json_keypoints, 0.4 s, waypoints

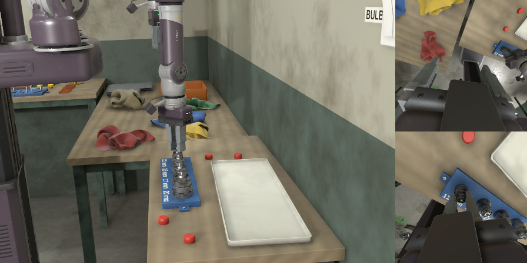R 345 -18 65, 0 0 -100, 58 -81 0, 22. L 361 250 332, 0 0 -100, 0 -100 0, 94. Base. Camera 82 -1241 473, 25 93 -28, 96 -27 -4
{"right": {"points": [345.3, -17.2, 184.6, 332.9, -0.3, 64.5, 357.6, -34.9, 64.6]}, "left": {"points": [360.8, 249.8, 451.8, 361.3, 193.3, 331.6, 361.3, 307.3, 332.0]}, "base": [0.0, 0.0, 0.000]}

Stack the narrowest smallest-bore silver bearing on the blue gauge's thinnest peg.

{"right": {"points": [345.7, -18.0, 172.6, 336.3, -5.1, 52.6, 354.2, -30.0, 52.5]}, "left": {"points": [361.1, 249.7, 451.7, 361.0, 192.7, 331.7, 361.0, 306.7, 331.7]}, "base": [0.3, 0.4, 0.000]}
